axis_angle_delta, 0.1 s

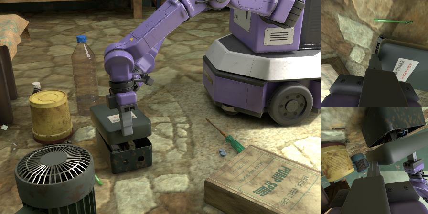R 641 229 141, 58 74 -35, -73 66 19, 0. L 603 459 139, -5 9 -99, 28 -95 -11, 0. Camera 619 1444 661, -11 -90 -42, -99 12 -1

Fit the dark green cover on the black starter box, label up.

right position: -1.5 1.6 0.2; rotation: 0.16 -0.55 -0.82 1.2; gripper: 0.0
left position: 0.5 -0.8 -0.4; rotation: -0.53 -0.25 -0.81 4.3
